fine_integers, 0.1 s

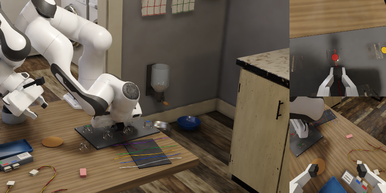R 345 -66 1072, 61 47 -64, 62 -79 1, 80. L 349 266 914, -59 16 -79, 26 97 0, 0. Camera 1770 -832 1823, -68 61 -40, 65 76 4
34471,-6556,107207,-24810,-8579,-11605,8000,34948,26628,91438,-3277,-24611,-1136,0

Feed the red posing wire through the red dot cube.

34479,-6562,107208,-24811,-8577,-11606,8000,34945,26628,91542,-3284,-24656,-1122,1600
